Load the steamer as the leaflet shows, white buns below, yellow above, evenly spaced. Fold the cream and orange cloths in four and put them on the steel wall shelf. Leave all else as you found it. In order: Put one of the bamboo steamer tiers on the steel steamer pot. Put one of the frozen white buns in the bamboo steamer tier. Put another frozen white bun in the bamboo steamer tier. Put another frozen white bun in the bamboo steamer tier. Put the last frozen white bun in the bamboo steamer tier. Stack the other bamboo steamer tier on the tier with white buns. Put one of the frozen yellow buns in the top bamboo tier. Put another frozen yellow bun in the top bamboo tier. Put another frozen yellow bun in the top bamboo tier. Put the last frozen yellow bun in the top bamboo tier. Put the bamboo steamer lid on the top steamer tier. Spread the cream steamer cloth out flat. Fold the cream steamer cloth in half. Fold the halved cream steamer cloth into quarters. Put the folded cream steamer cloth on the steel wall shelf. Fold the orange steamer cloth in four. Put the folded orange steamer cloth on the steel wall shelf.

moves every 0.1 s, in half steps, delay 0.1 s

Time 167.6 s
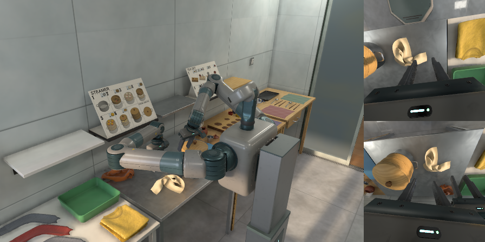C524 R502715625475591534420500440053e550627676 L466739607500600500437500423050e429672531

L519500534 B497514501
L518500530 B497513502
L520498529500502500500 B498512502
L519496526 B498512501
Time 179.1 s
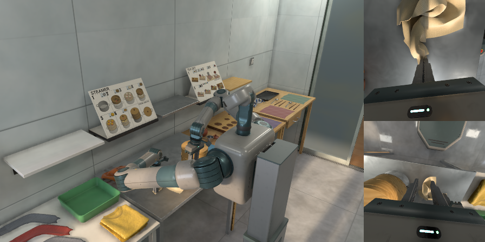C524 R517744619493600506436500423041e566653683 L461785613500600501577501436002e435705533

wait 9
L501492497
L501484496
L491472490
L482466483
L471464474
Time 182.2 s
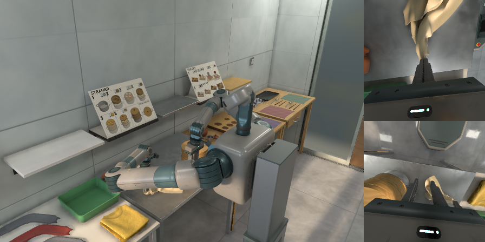C524 R516745619493600506439500421041e565654683 L447774603500600499577499436002e428697521

R471528494499464496500
R467532494499460496500
R467532494499458496500
R467530494499458496500
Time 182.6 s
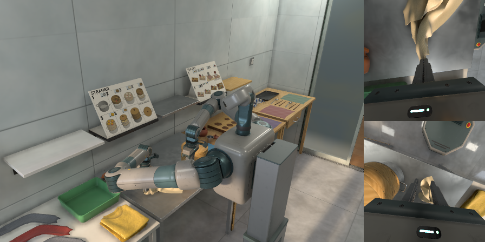C524 R511750618495600504455501410041e562656682 L447774603500600499577499436002e428697521

R468530493499458496500
R468532493499458496500
R468532493499458496500e468514485
R471534494499458496500
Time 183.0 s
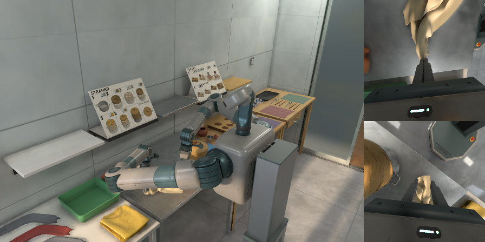C524 R505756617497600501480501402041e557659680 L447774603500600499577499436002e428697521

R475536495499460496500
R477548495499468496500
R478562496499476498500
R484576497
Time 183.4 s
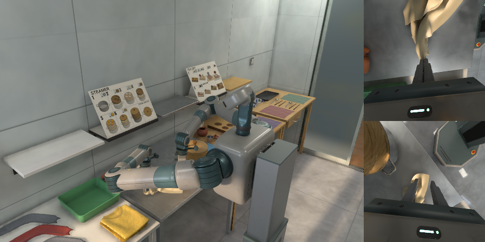C524 R500763617500600500502500400041e551663677 L447774603500600499577499436002e428697521

R491580497
R499570498e489548491
R502554499
R502530499
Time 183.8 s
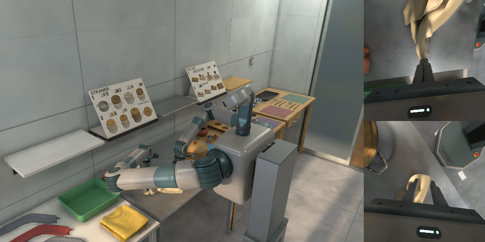C524 R499776617500600500506500400041e548672675 L447774603500600499577499436002e428697521

R502512499500500500500
hold
hold
hold
hold
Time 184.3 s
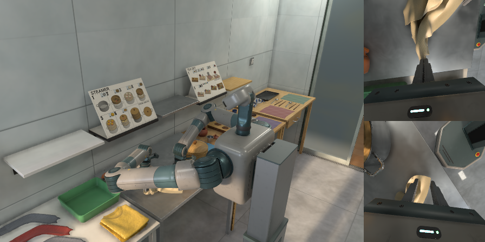C524 R499779617500600500506500400041e548675675 L447774603500600499577499436002e428697521

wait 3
R502502499
R503506501
R503510501
R503510501
R502510499
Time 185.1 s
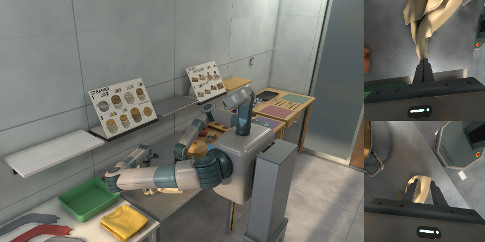C524 R499780617500600500506500400041e548675675 L447774603500600499577499436002e428697521

R504510499
R504512499
R502512499
R502512499
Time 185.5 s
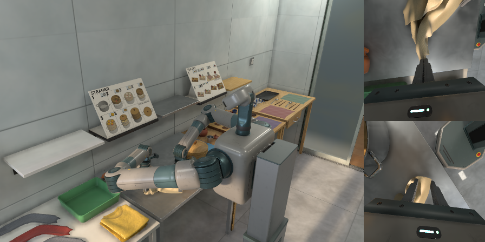C524 R499782617500600500507500400041e548677675 L447774603500600499577499436002e428697521

R500510500
R502510499
R502510499
R502512499
